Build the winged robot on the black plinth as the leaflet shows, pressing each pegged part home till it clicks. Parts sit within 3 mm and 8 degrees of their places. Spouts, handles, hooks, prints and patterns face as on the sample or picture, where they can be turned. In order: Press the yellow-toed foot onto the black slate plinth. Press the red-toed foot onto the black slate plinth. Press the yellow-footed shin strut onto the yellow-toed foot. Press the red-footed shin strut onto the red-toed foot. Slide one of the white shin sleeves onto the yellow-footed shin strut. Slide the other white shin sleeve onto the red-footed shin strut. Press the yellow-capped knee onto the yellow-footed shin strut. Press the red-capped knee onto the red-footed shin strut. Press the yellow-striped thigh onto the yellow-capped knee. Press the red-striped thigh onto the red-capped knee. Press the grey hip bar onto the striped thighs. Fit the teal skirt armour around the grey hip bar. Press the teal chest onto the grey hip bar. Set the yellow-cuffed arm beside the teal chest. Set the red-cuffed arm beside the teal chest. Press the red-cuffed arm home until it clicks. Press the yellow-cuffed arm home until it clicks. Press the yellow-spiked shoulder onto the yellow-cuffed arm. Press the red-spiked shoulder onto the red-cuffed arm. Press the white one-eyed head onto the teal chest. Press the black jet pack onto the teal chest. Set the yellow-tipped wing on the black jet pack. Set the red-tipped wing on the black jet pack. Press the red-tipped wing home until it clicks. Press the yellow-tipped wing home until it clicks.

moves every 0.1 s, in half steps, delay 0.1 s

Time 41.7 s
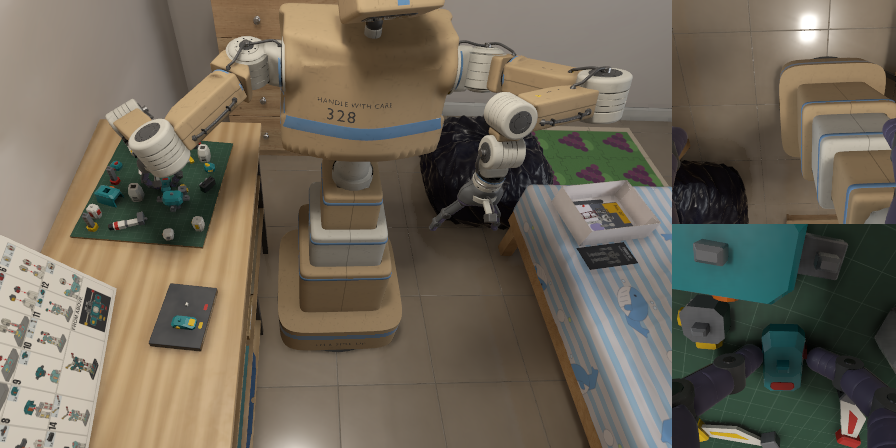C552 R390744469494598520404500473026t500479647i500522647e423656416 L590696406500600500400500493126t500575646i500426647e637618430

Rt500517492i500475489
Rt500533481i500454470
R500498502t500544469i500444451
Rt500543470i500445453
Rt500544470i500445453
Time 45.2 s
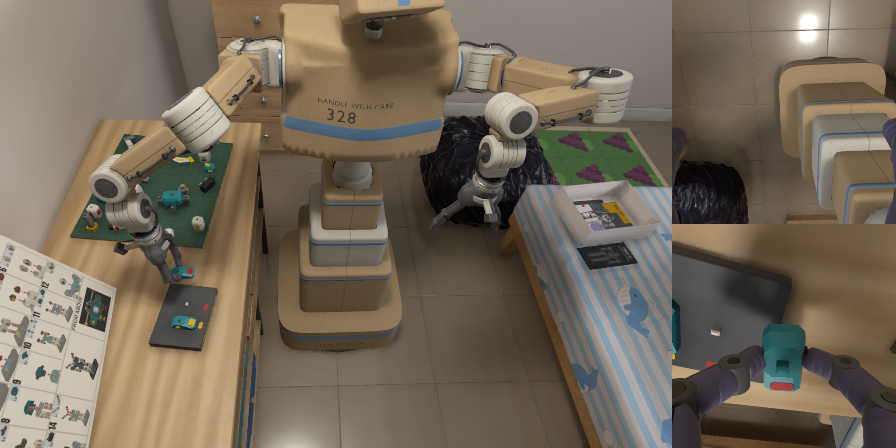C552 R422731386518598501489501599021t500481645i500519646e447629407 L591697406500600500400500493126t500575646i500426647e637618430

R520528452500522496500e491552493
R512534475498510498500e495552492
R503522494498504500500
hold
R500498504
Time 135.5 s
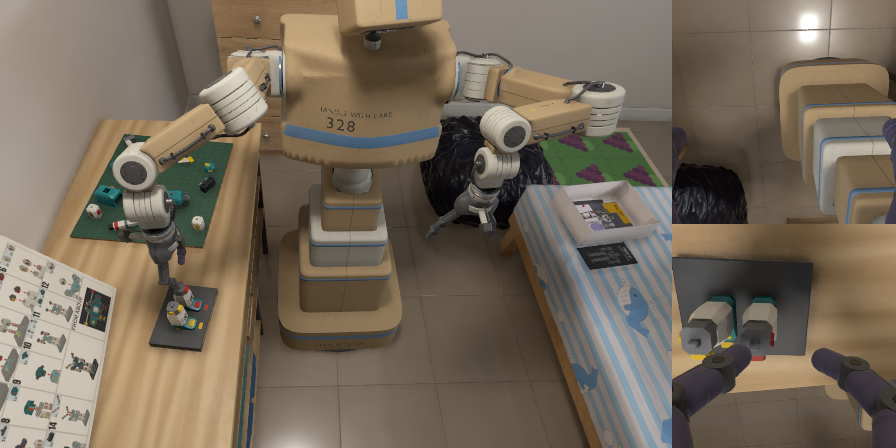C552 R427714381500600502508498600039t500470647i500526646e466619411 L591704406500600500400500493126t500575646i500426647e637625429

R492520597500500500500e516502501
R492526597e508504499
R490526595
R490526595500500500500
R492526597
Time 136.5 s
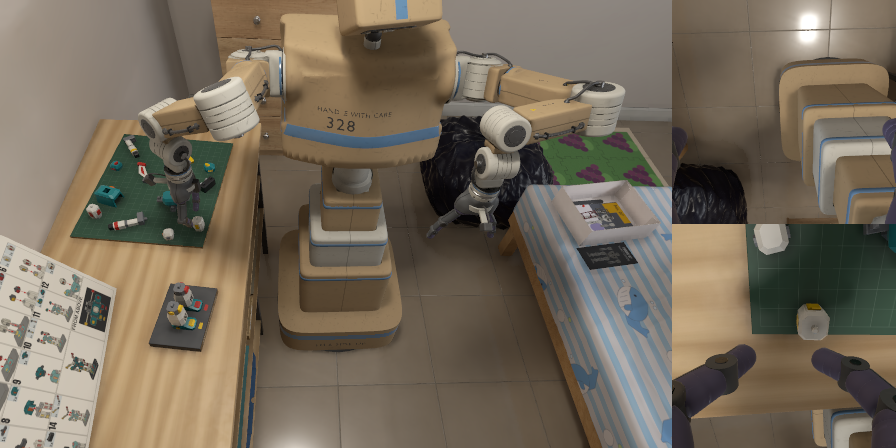C552 R423726429500600500508500600036t500473646i500526646e460624409 L591704406500600500400500493126t500575646i500426647e637626429

R498520518
hold
hold
hold
hold
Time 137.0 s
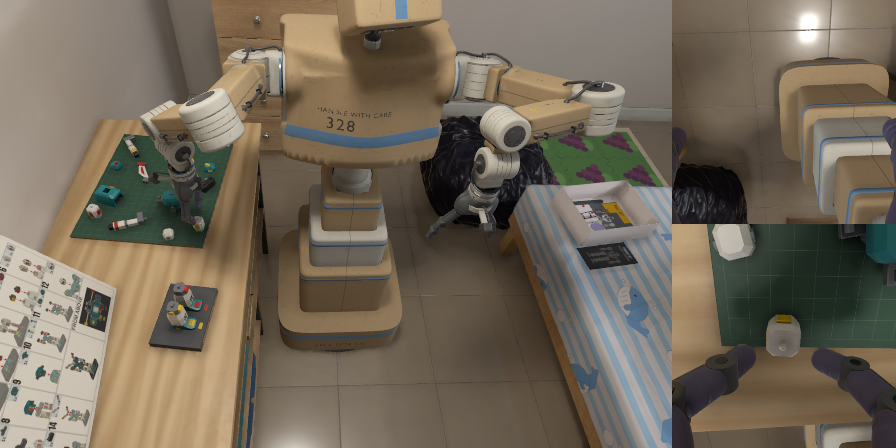C552 R422731434500600500507500600036t500473646i500526646e455629408 L591704406500600500400500493126t500575646i500426647e637626429

hold
R500498500
hold
hold
hold
R500524502e497520492
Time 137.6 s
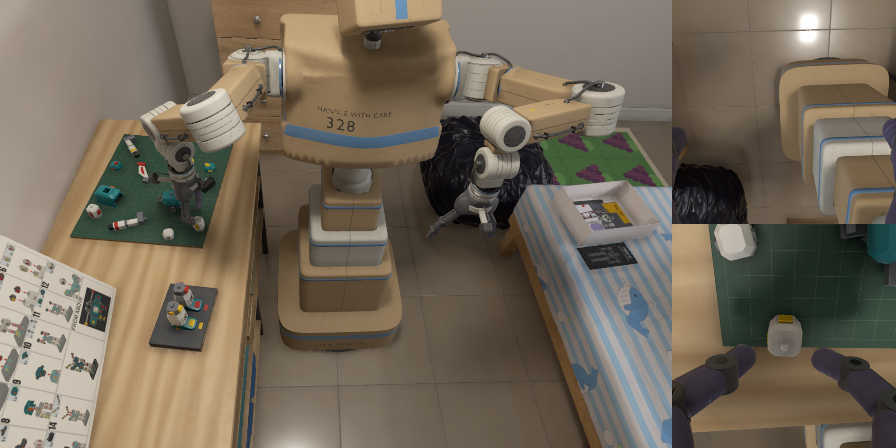C552 R422731434500600500507500600036t500473646i500526646e455629408 L591704406500600500400500493126t500575646i500426647e637626429

R500548502e489546489
R502554502e491552489
R500540502
R500520502498502502500
hold
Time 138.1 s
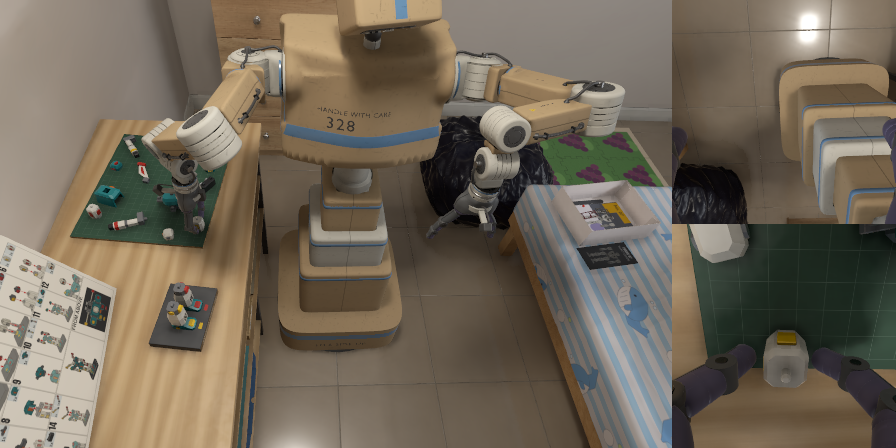C552 R422742434500600500507500600036t500473646i500526646e453638406 L591704406500600500400500493126t500575646i500426647e637626429

R502498502500500500500
Rt500506500i500494500
Rt500512500i500488500
R500496504t500512500i500488500
hold
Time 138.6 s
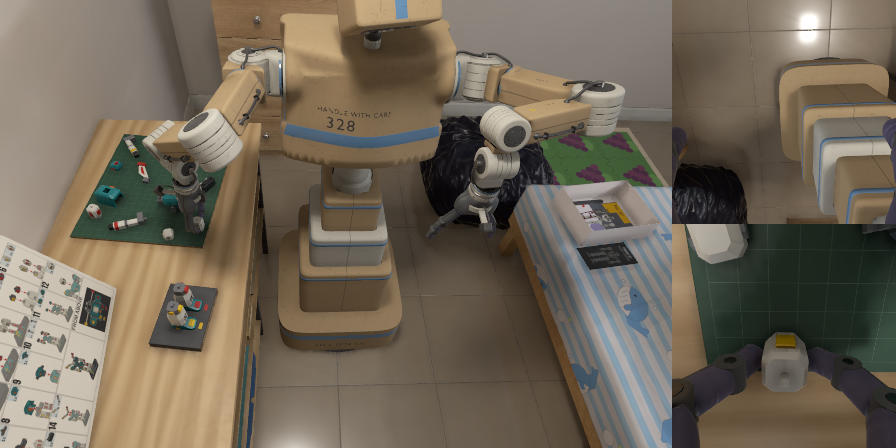C552 R422743434500600500507500600023t500480646i500521647e453639405 L591704406500600500400500493126t500575646i500426647e637625429

Rt500515493i500476489
Rt500531481i500454469
Rt500541470i500444450
Rt500540471i500446452
Rt500541471i500444451
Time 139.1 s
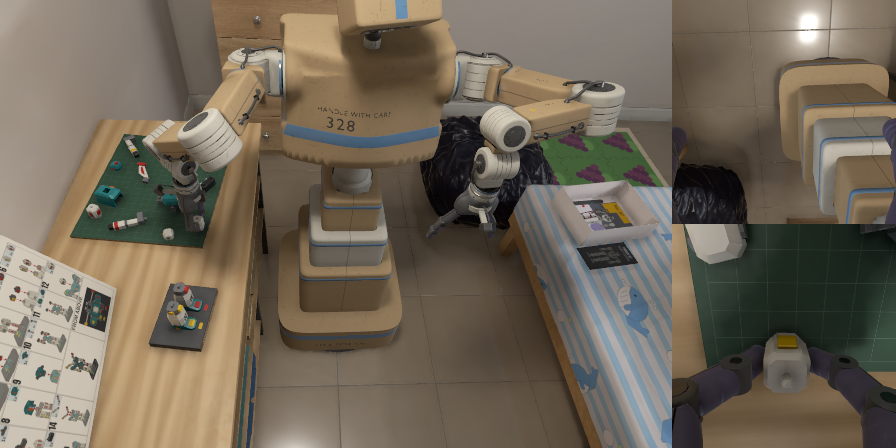C552 R422742434500600500507500600019t500483645i500519646e453639405 L591704406500600500400500493126t500575646i500426647e637626429

Rt500540472
hold
R500494500
R501474492500496500500
R502454478500488500500
R504444451500472502500
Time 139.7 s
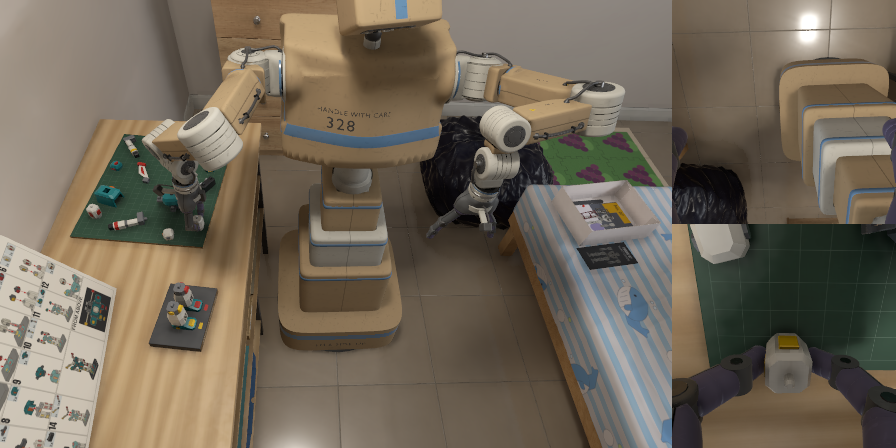C552 R422741433500600500506500600019t500484645i500519646e454637406 L591704406500600500400500493126t500575646i500426647e637626429

R506446427500458502500
R508448411500446502500
R508454407500442502500
R508456405500436502500
R506456405500434502500
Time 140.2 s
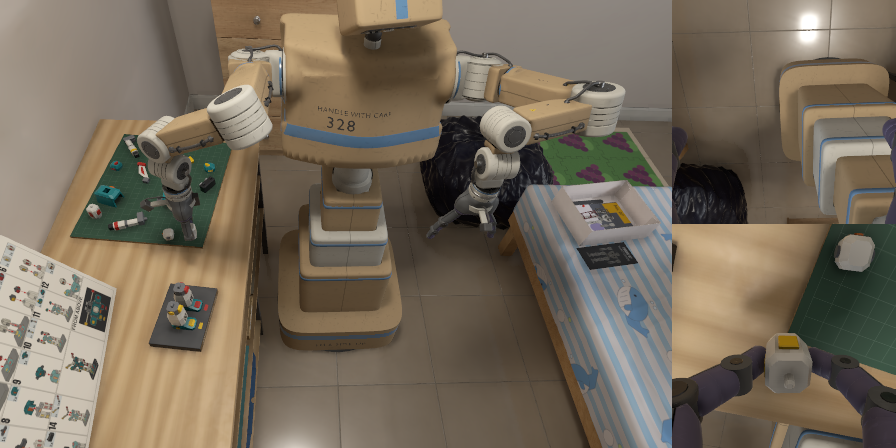C552 R424728414498600501468499595019t500484645i500519646e468627409 L591704406500600500400500493126t500575646i500426647e637625429

R506456405500432500500e511484507
R508456405500430500500e501484506
R508456407500432502500
R506456405502434502500
R506456405502438502500
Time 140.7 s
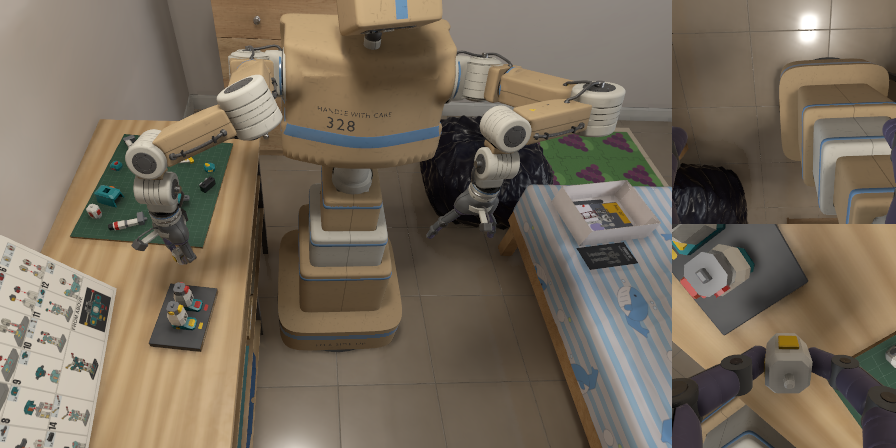C552 R425717388497600501419497558019t500484645i500519646e472623411 L591704406500600500400500493126t500575646i500426647e637626429

R506460407500442500500
R506474409500448500500
R505492419500458500500
R504516448498476500500
R502530478498490500500
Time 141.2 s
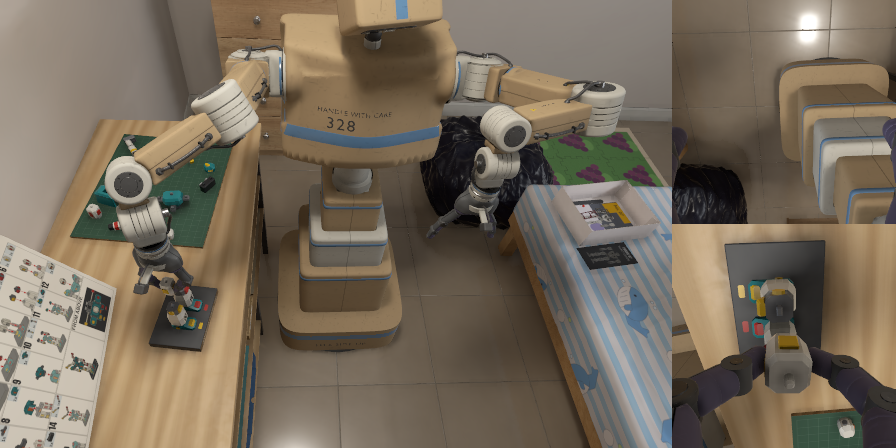C552 R427709364495600502401495512019t500484645i500519646e459626408 L591704406500600500400500493126t500575646i500426647e637625429

R502524498
hold
hold
hold
hold
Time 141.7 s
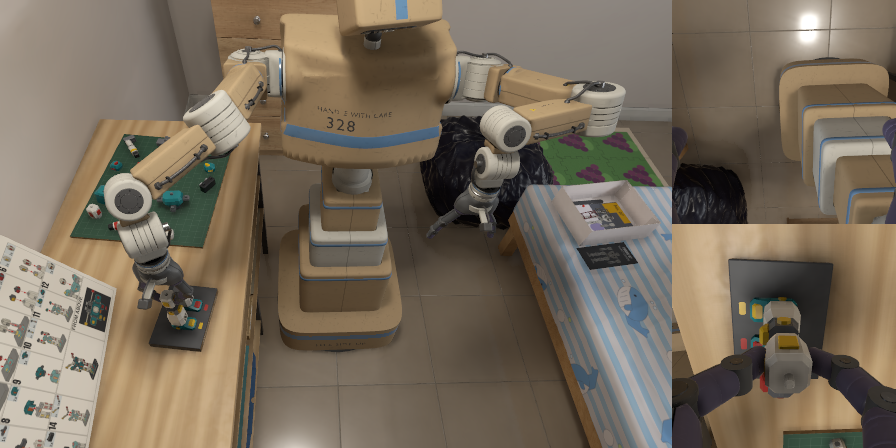C552 R427714361495600501400495507019t500484645i500519646e457630407 L591704406500600500400500493126t500575646i500426647e637625429

hold
R502498504t500540473i500443450
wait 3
R500502504
R501508506498500498500
R501512506
R500510504500500500500
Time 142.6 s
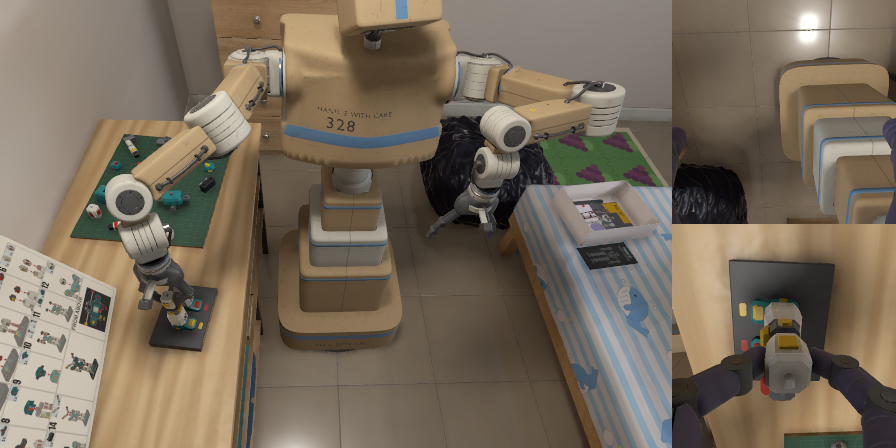C552 R427715361496600501400496507019t500484645i500519646e457630407 L591704406500600500400500493126t500575646i500426647e637625429

hold
R500500504
R502498504
hold
hold
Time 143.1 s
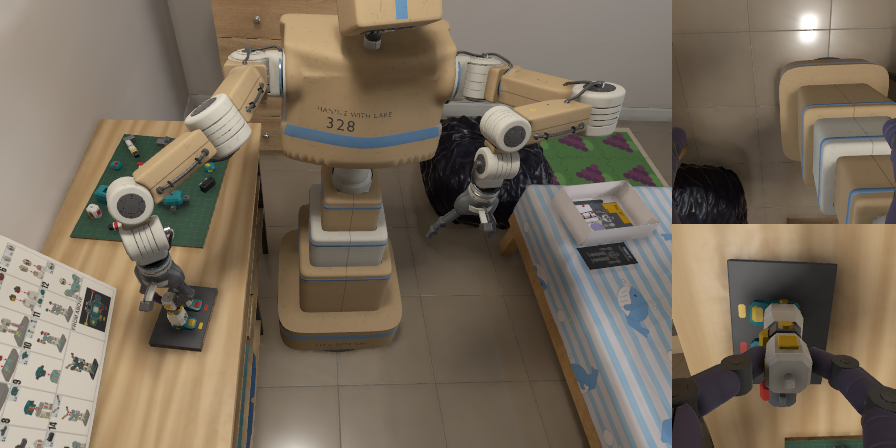C552 R427717361496600501400496507019t500484645i500519646e458631407 L591704406500600500400500493126t500575646i500426647e637625429

R500502504
R500506504
R500508504
R500512504t500539474
R500514504
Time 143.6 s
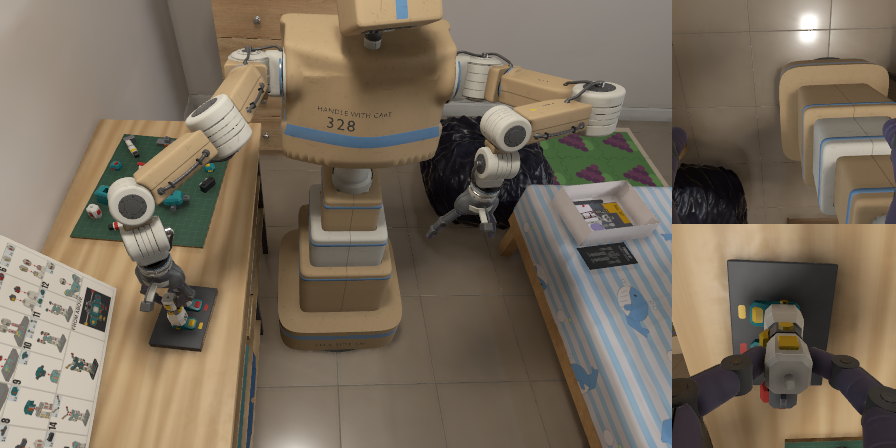C552 R427718361496600500400496507019t500484645i500519646e458632407 L591704406500600500400500493126t500575646i500426647e637625429

R500518504
hold
Rt500540472i500443452
R500516504
hold
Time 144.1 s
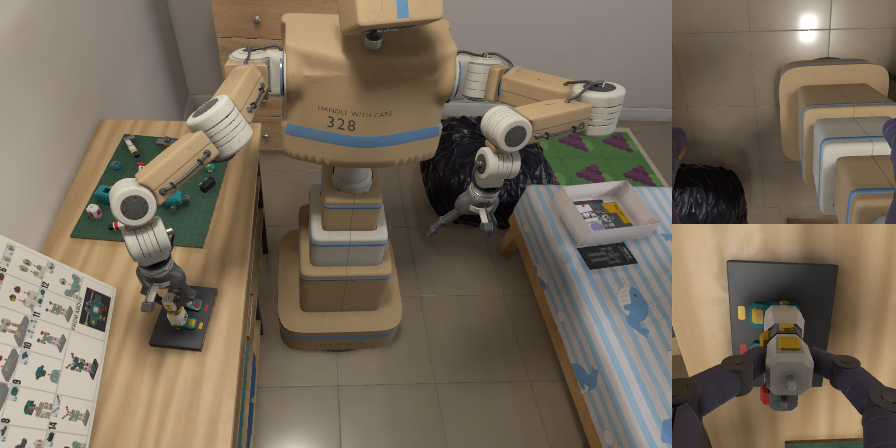C552 R427718361495600500400495507019t500484644i500520646e458632406 L591704406500600500400500493126t500575646i500426647e637626429

hold
R498510504
R498506504
R498502504
R498498504t500531482i500451468
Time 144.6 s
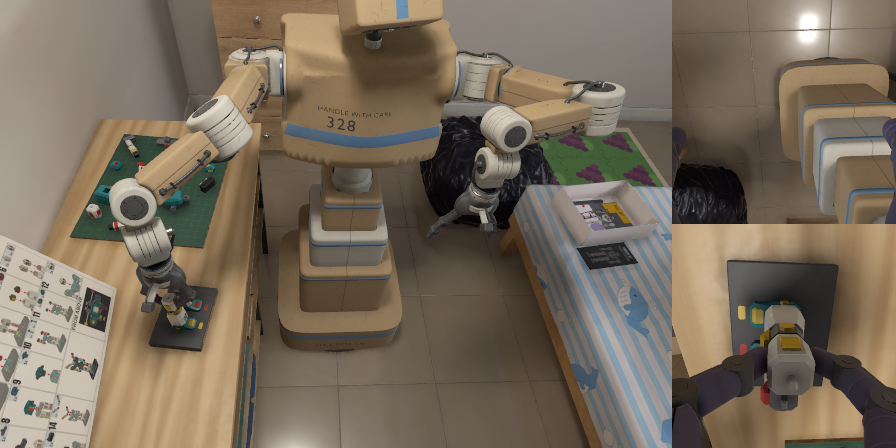C552 R427718361495600501400495507019t500485644i500521646e458632406 L591704406500600500400500493126t500575646i500426647e637626429

R500498504t500512495i500480493
Rt500499500i500501500
Rt500498500i500503500
Rt500496500i500504500
Rt500491501i500506500
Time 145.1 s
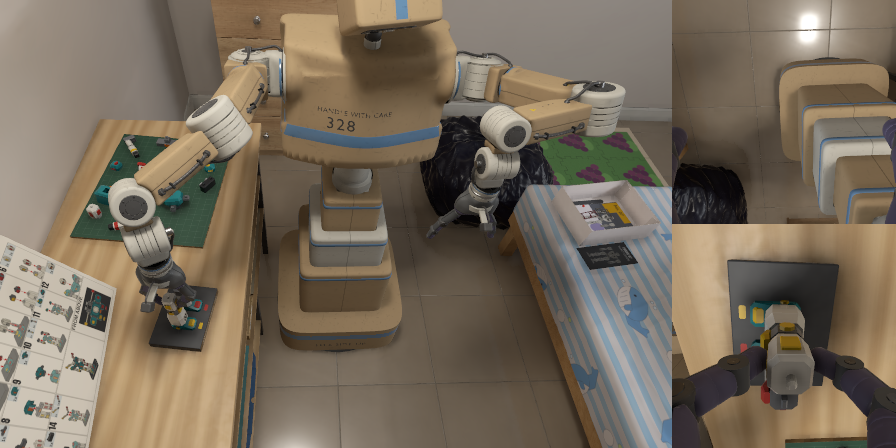C552 R427718361496600501400496507025t500482644i500524647e458632407 L591704406500600500400500493126t500575646i500426647e637625429

Rt500490501
Rt500494501i500502499
R500496504
Ri500499500
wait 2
R500466504
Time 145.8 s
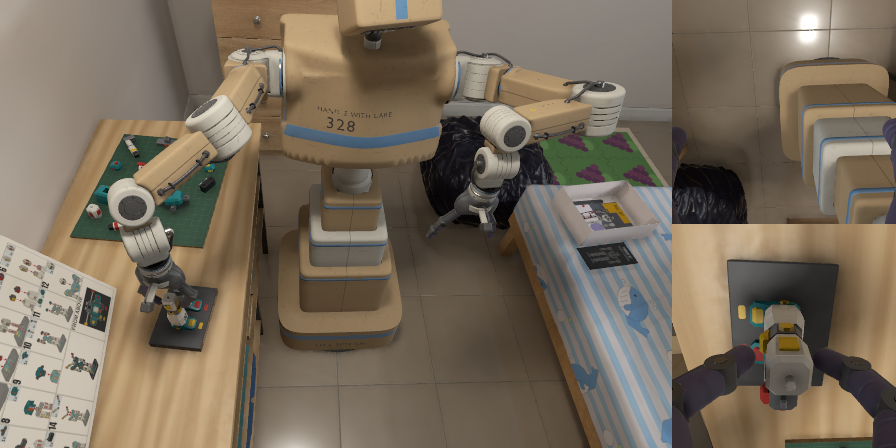C552 R427718361496600501400496507038t500473646i500527647e458632407 L591704406500600500400500493126t500575646i500426647e637625429

R495436508500502500500t500499501
R480420524500510500500
R462426543500520500500i500499500e486446521
R443454563498530498500t500506498i500490497
R432490576498538498500t500502500i500499500
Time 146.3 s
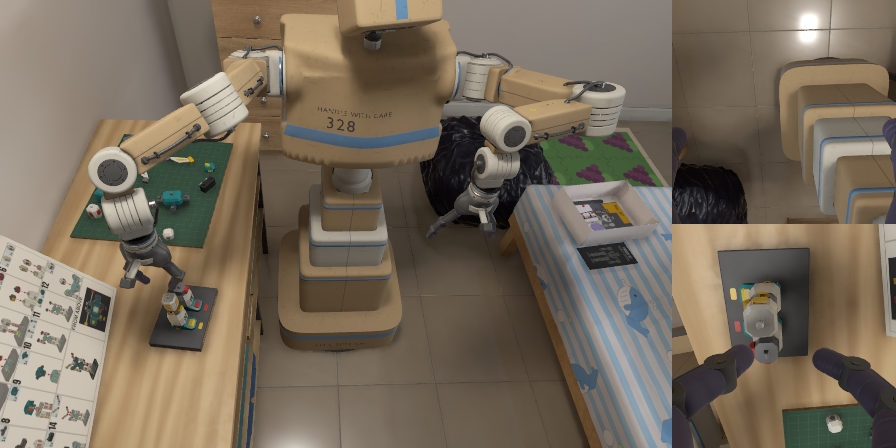C552 R421702366496600500402496518038t500472646i500527647e457622410 L591704406500600500400500493126t500575646i500426647e637625429

R426514579500544500500t500509498i500489497
R424522579500548500500t500499500i500503501
R426524577500550500500t500498500
R428524578500552500500t500496501
R426526579500554500500
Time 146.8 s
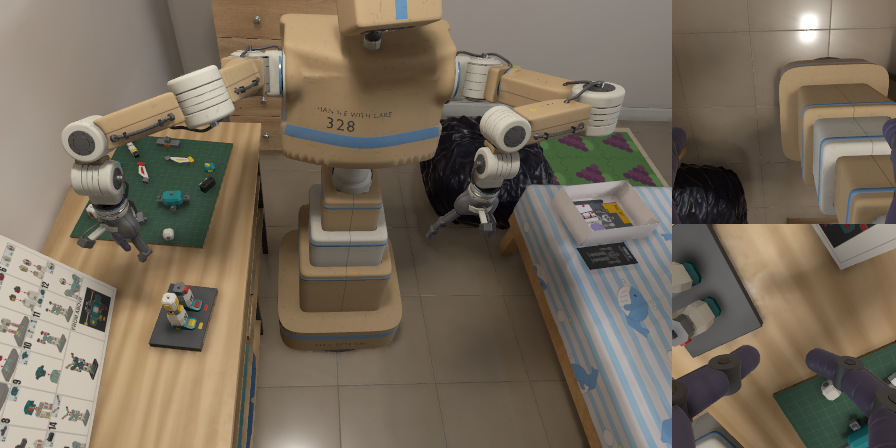C552 R402707386497600500418498556031t500475645i500523646e451620412 L591704406500600500400500493126t500575646i500426647e637626429

R428526578498554500500
R426524579498556500500
R428522576500556498500e430504522
R428524576500556498500e426506528
R428524576498554500500e428508532
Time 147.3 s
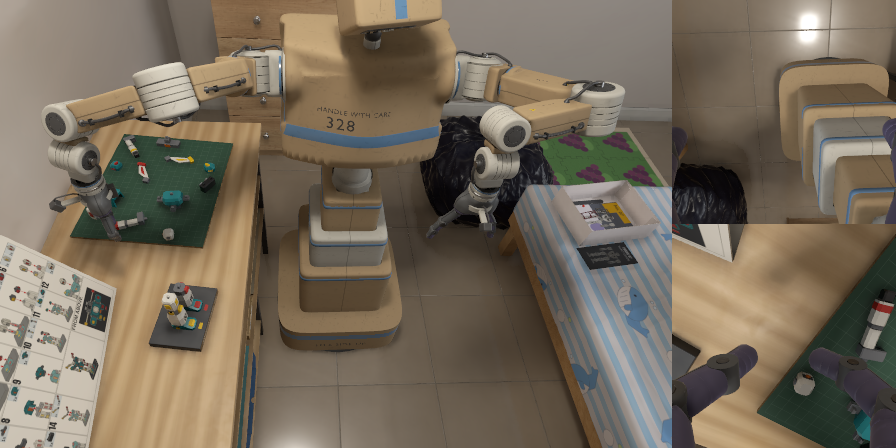C552 R383714406499600500455499589033t500474646i500525646e435621415 L591704406500600500400500493126t500575646i500426647e637625429

R426524579498554500500
R428522576500552500500
R428524576500548500500
R430524576500544500500
R432526574500540500500
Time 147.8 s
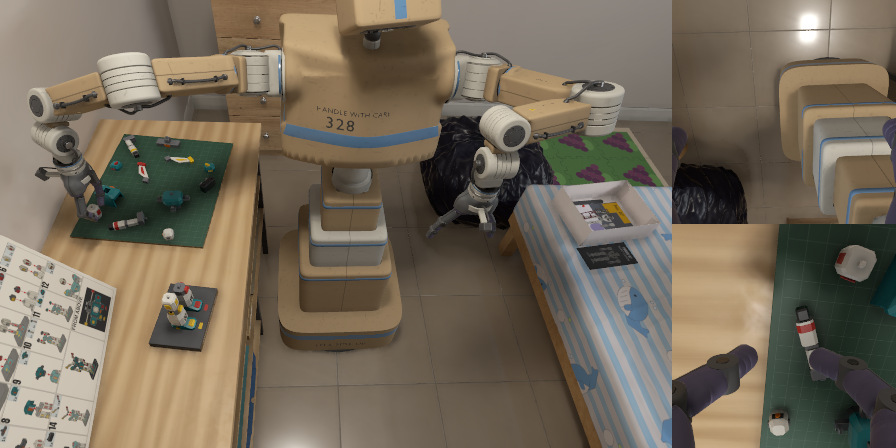C552 R363722427500600500501500600033t500474646i500525646e414625427 L591704406500600500400500493126t500575646i500426647e637626429

R438528568500536502500
R452532552500526502500
R469534535500514502500
R487520517
R497504506500502502500
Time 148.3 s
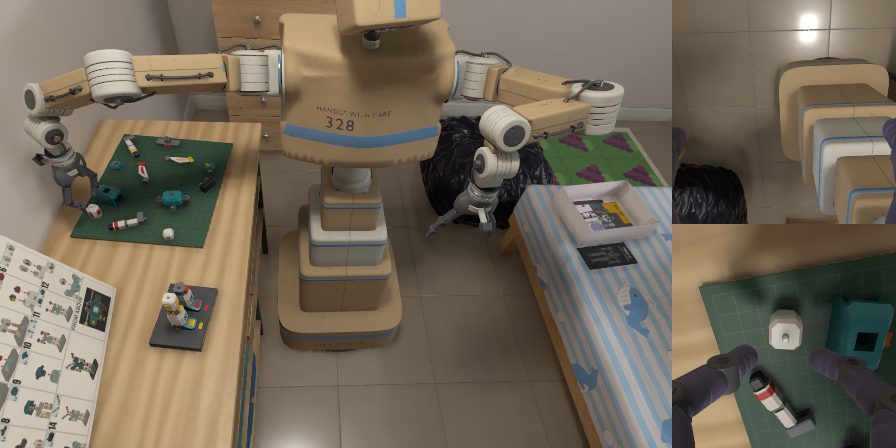C552 R350731440500600500525500597033t500474646i500525646e400633440 L591704406500600500400500493126t500575646i500426647e637626429

R502496502
hold
hold
hold
R504496502
R504496500
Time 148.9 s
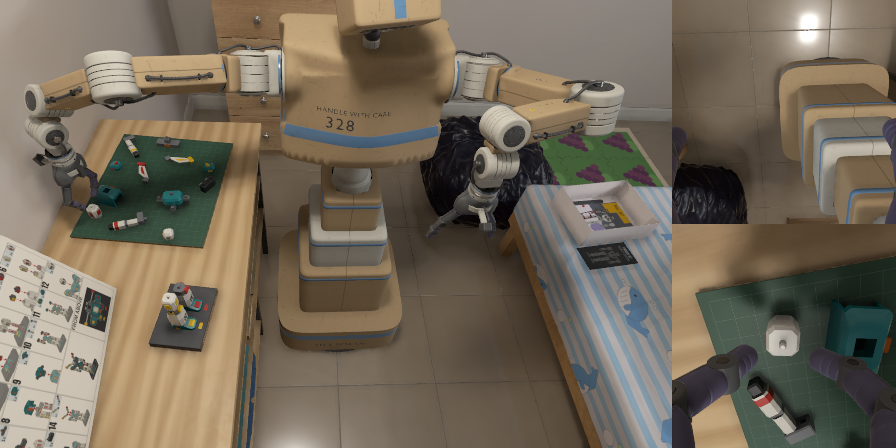C552 R350731440500600500525500597033t500474646i500525646e400634440 L591704406500600500400500493126t500575646i500426647e637626429

hold
hold
hold
R502520502
R502542502
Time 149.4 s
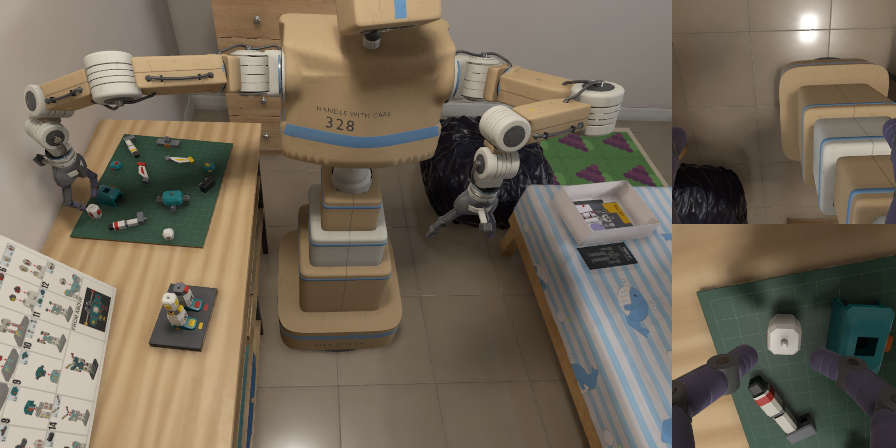C552 R350731440500600500525500597033t500474646i500525646e400633440 L591704406500600500400500493126t500575646i500426647e637626429

R500546502
R500536500
R502518502
hold
hold
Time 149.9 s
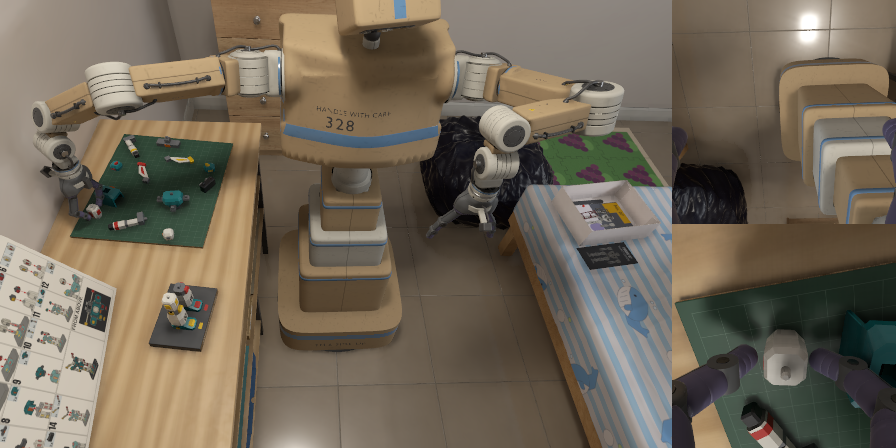C552 R350741440500600500525500597033t500474646i500525646e398640441 L591704406500600500400500493126t500575646i500426647e637626429

Rt500506500i500495500
Rt500512500i500489500
Rt500512500i500489500
Rt500502500i500495500
Rt500516492i500475488
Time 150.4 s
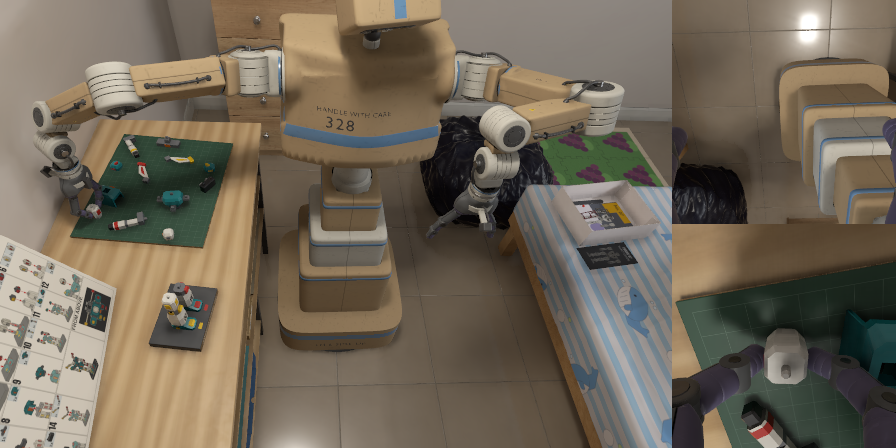C552 R350741440500600500525500597022t500481647i500521648e398640441 L591704406500600500400500493126t500575646i500426647e637626429

Rt500531481i500454469
Rt500542470i500445452
Rt500541471
Rt500541471i500444452
Rt500540472
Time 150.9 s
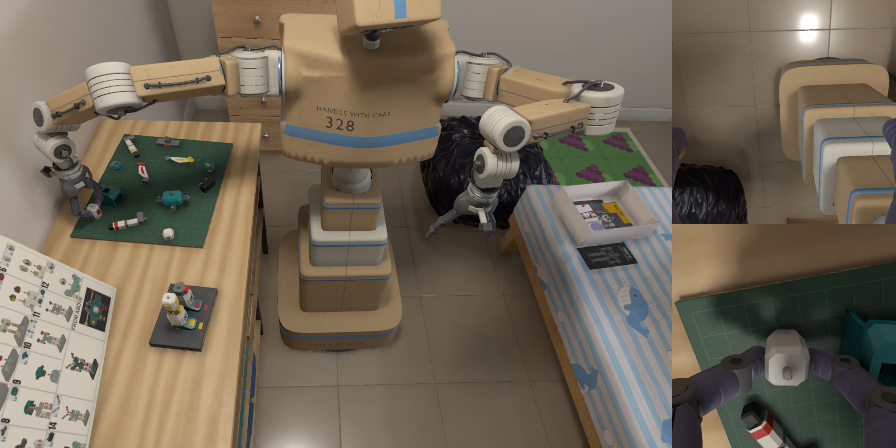C552 R350741440500600500525500597019t500483645i500519646e398640441 L591704406500600500400500493126t500575646i500426647e637626429

Ri500444453
R504492502
R512474495500496500500
R523456484500490500500
R545450466500478500500
R566454448500466500500
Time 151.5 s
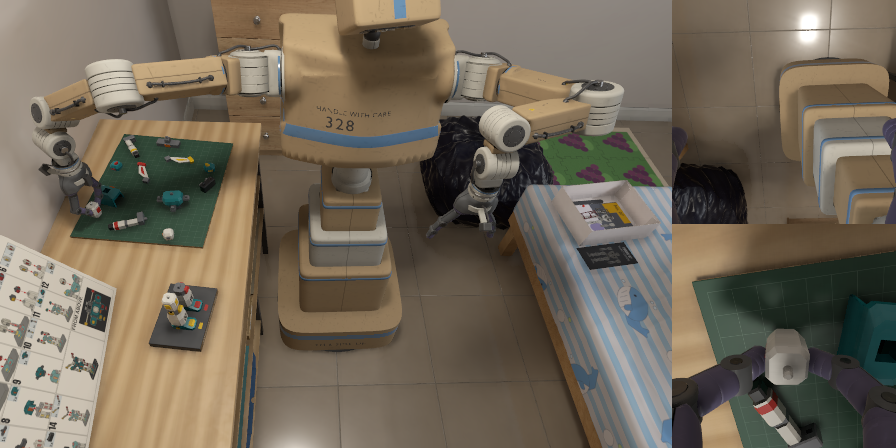C552 R353735437500600500520500598019t500483645i500519646e401637438 L591704406500600500400500493126t500575646i500426647e637626429

R577460439500456500500
R579466437500452500500e571472442
R581468435500446500500e578474445
R583468435500444500500
R583468435502442500500
